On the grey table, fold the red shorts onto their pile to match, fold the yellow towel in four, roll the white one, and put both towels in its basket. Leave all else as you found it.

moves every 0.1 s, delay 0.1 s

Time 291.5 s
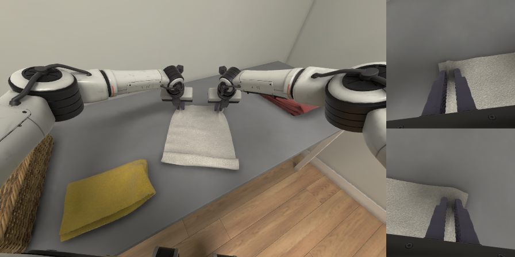C545 R531613391501586552600499498015e565533294 L483613394502586552600500495015e432538306 E506546

R497504500 L502504500
R498504500499500500497 L501504500499500500497
R497504500 L502504500
R499504500 L501504500
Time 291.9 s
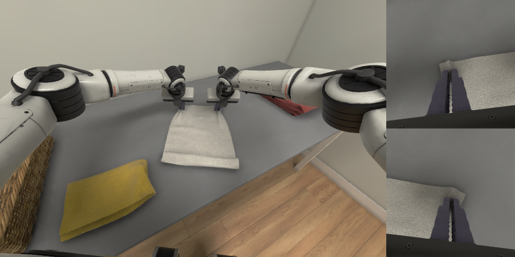C545 R530613391501585552600500498005e564533294 L485613394503585552600500495005e432538306 E506546

R498504500 L501504500
L502504500
R498504499 L502505500
R498504499
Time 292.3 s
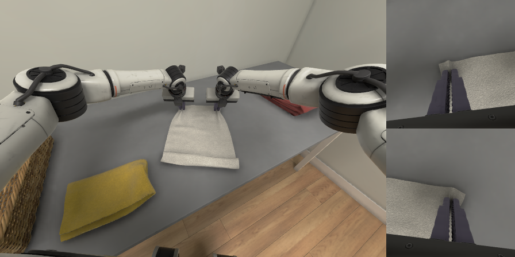C545 R529613391501586552600499498005e563533294 L485613394502585552600500495005e433539306 E506546

R498505500
hold
hold
R499503502501499500500 L502503502501500500500
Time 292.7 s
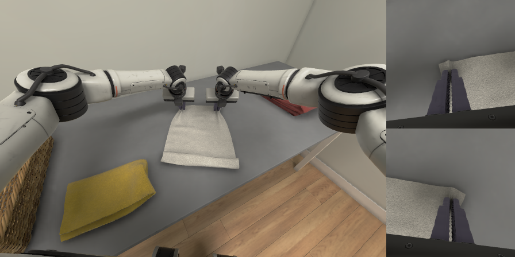C545 R529613391502586552600499498005e563533294 L485613394502585552600501495005e433539306 E506546

R499502505503499500500 L502502505503500500500
R500500509505500500500 L501500509505500500500
R501498512507500500500 L500499512507499500500
R500498515509499500500e503505500 L501498515509500500500
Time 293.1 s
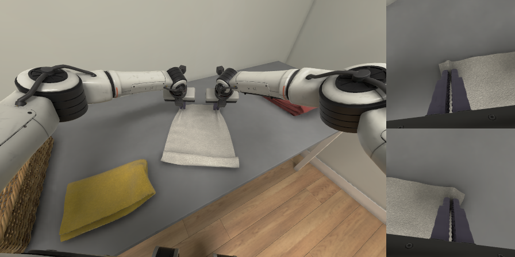C545 R529613393501583556600499499005e563533294 L485613396502583556600501495005e433539306 E506546

R501498517510500499500e501509500 L502498517510500500500
R501499518510500499500e498511501 L501498518510500500500
R500497519511500500500e499512501 L500498518510500499500
R500498518510500500500 L500499518510500499500
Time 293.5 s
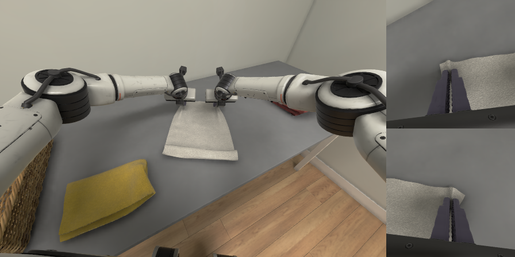C546 R529612400502574567600498499005e563536294 L486611403501574567600502496005e435540306 E506546

R501499517509500500500 L501499517509500500500
R500499515508500500500 L501498515508500500500
R500499512507500500500 L500499512507500500500
R500499509505500500500e497510500 L499500509505500500500
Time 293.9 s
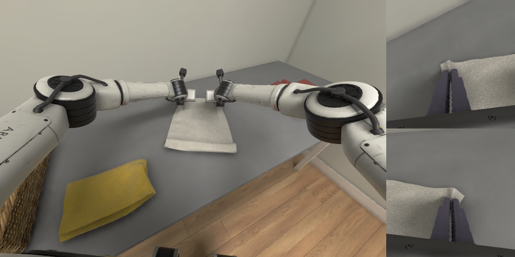C546 R529611407502565576600499499005e561541294 L486611410502565576600502496005e437543306 E506546

R500500506503500500500e499511500 L500499507503500499500
R501500504e499505499
hold
L500500500
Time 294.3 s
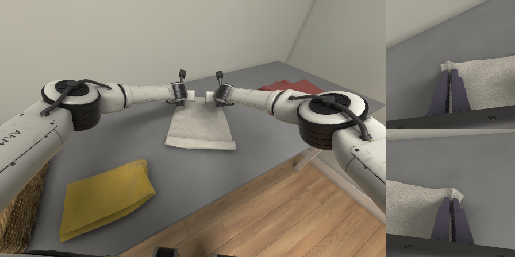C546 R529611410502561579600499498005e560544294 L486611413502561579600501496005e438545305 E506546

hold
R500499499 L500500500
R500495497 L500495497
R501490493499500500500 L499489493499500501500
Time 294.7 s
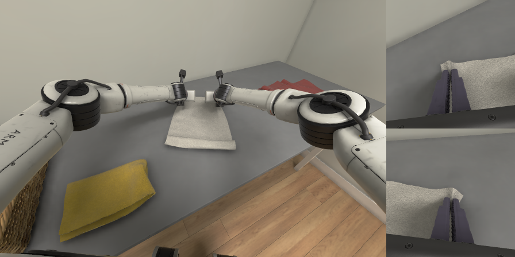C546 R529610410502561580600499499005e561543294 L486610412502561579600501496005e438544305 E506546

R501484488498500500500 L499483488
R500478485498500500500 L499479484498500500500
R500475481497500500500 L498476481497500500500
R500474477497500500500 L498474478497500500500e482475497
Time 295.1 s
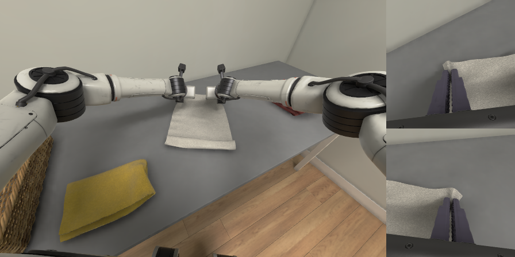C546 R530602404502562578600499498005e567536293 L486602407502562578600502496005e433539305 E506546

R499474475497500500500 L499473475497500500500
R499475473496500500500 L499474474496500500500
R499476472496500500500 L499476473496500500500
R499477472496500500500 L499477472496500501500
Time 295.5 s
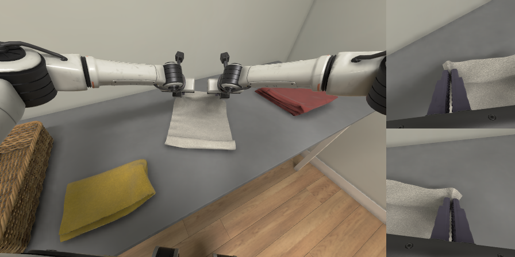C546 R529591393502566575600498499005e575523290 L485591396502566575600501496005e425528304 E506546

R499478471496500500500e513475489 L499478472496500501500
R499478471496500500500 L499478472496500500500
R500478471496500500500 L499478471
R499478471497500500500 L500478471497500500500e491481492
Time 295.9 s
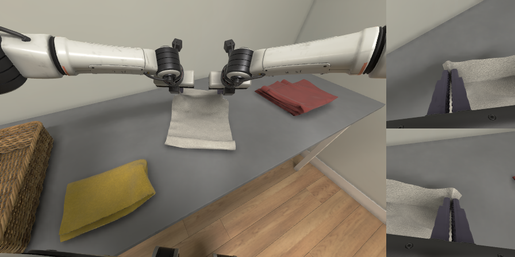C546 R529581380502569572600499499005e582513286 L485581383502569572600501495005e418521301 E506546

R499478471497500500500 L500477472497500500500
R499477471 L499477473497499500500
R498476473498501500500 L498477473
R498475474 L499476474
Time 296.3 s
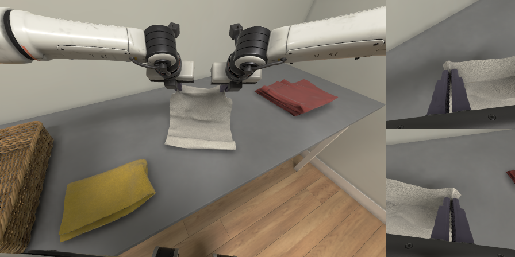C546 R528570367502572570600499499005e587505280 L484570370502572570600501496005e414513297 E506546

R499474474498500500500e506481485 L499475475499500500500
R499474474 L499475475498500501500
R498475474 L499475474
R498477473498500500500 L498477473499500500500e495484489
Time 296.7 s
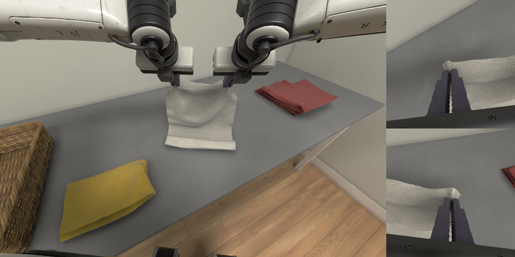C546 R528559355502573569600499499005e591497273 L484559359502573569600502495005e410507293 E506546

R498478471 L498479472498500500500
R498480470 L498481471
R498484470498500500500 L498485471498500500500
R498487472497501500500 L498488472498500500500
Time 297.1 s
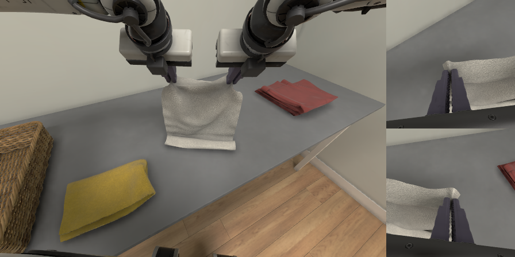C546 R527549342501574568600499499005e594491267 L483550346502574567600501495005e408500288 E506546

R498491475e501489489 L498492475498499500500
R498494478498500500500e501491490 L498494479498499500500
R499496483 L498496484498500500500
R499497489498500500500 L499498488
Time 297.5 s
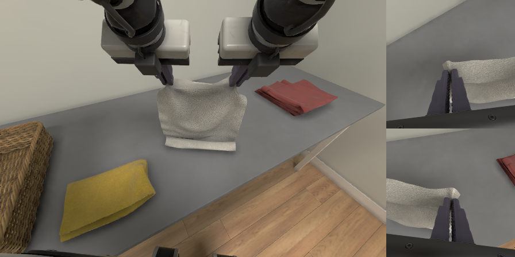C546 R526546331502576565600499499005e595487262 L482547335502575566600501496005e406497285 E506546

R499499494 L500499494
R500500498 L500500499499500501500
hold
L500500500
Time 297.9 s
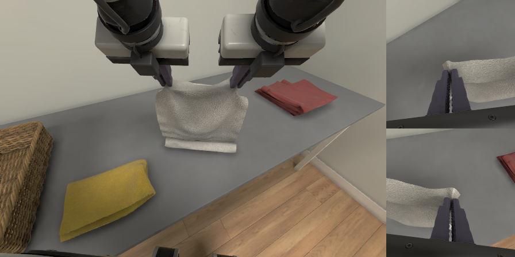C546 R526545329502576564600499499005e595487261 L482546333502576565600502495005e406496284 E506546

hold
hold
hold
hold
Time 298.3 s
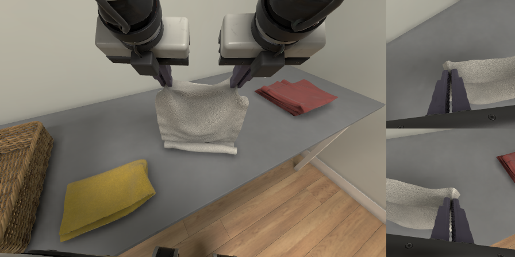C546 R526545329502577564600499499005e595487261 L482546333502576564600502495005e406496285 E506546

hold
hold
hold
hold
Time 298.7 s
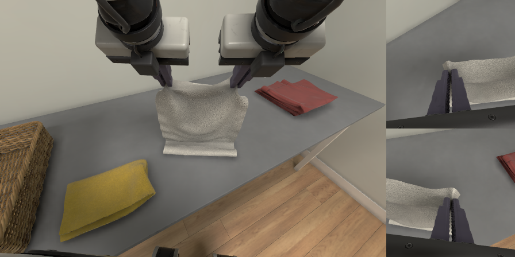C546 R526545329502577564600499499005e595487261 L482546333502576564600502495005e406496285 E506546

hold
hold
hold
hold
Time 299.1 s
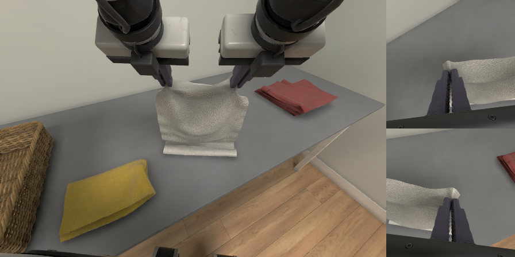C546 R526545329502577564600499499005e595487261 L482546333502576564600502495005e406496285 E506546

hold
hold
hold
hold
hold
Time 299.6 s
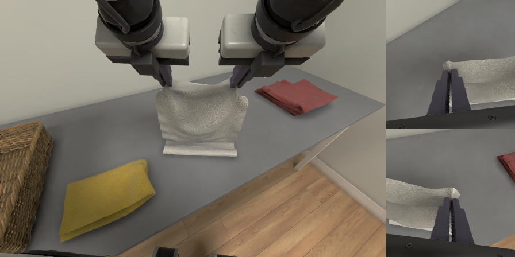C546 R526545329502577564600499499005e595487261 L482546333502576564600502495005e406496285 E506546

hold
hold
hold
hold
hold
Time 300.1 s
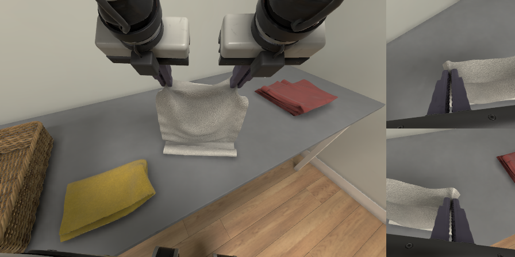C546 R526545329502577564600499499005e595487261 L482546333502576564600502495005e406496285 E506546

hold
hold
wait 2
R500499499 L500499498
R500498496499500500500 L500498496499500500500
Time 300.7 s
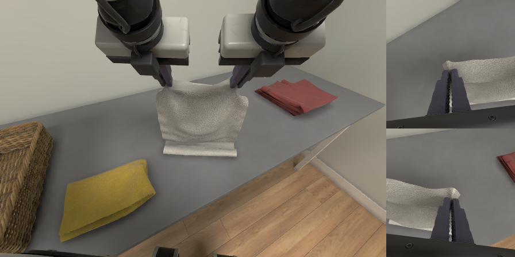C546 R526545329502577564600499499005e595487261 L482546333502576564600502495005e406496285 E506546

R500496494498500500500 L500496494498500500500
R501495493498500500500 L501495492497500499500
R501496491497500500500 L501495491497500499500
R501496491497500500500 L501496491497499500500
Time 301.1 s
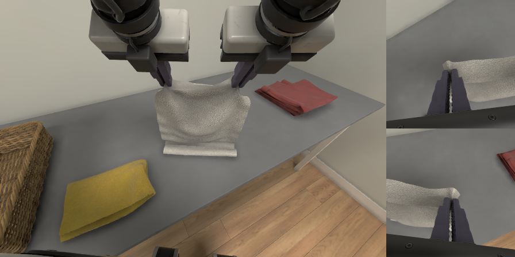C546 R526543326502578562600499499005e596486260 L482544330502579562600501495005e406496284 E506546

R500496492498500500500 L501496492
R501496494498500500500 L501497494498500500500
R500497495 L500498495
R500498497499500500500 L500498496499500500500
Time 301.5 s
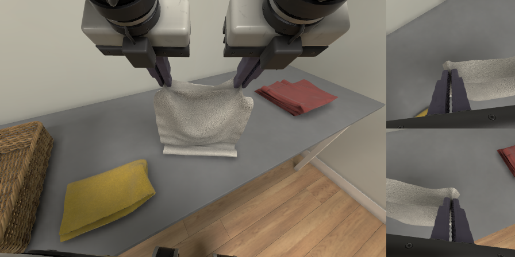C546 R526542323502580560600499499005e596486259 L482543327502581559600501496005e406494283 E506546

R500499498
hold
hold
hold
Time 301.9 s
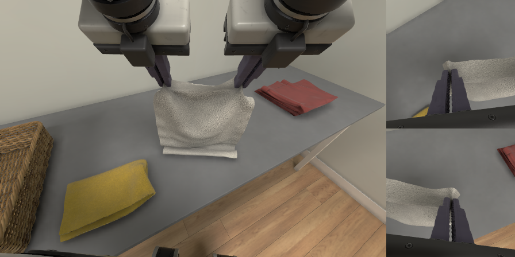C546 R526541322501581559600499499005e596485258 L482542326502581559600501496005e406494283 E506546

hold
hold
hold
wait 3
R500503496498500500500 L500502496498500500500e500497498
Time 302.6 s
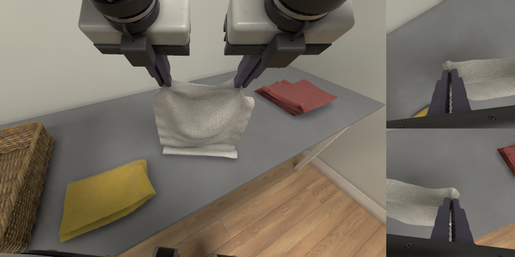C546 R526541322501581559600499499005e596485258 L482542326502581559600501496005e406494283 E506546

R500505492496500500500 L500505492496500501500
R500508488494500500500 L500507488494500501500
R501511485492501500500 L500510484492500500500
R500514483490501500500 L499514482491500500500
